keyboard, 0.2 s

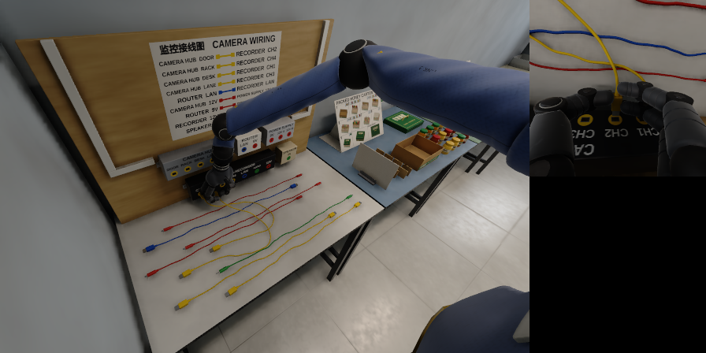R -159 763 689, -16 99 3, -80 -11 -59, 6, tips 0 -17 158, 15 8 159, -15 15 160. Base. Camera 822, 4 68 74, 100 -6 0

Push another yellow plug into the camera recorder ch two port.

> a2 f1 w3 x6
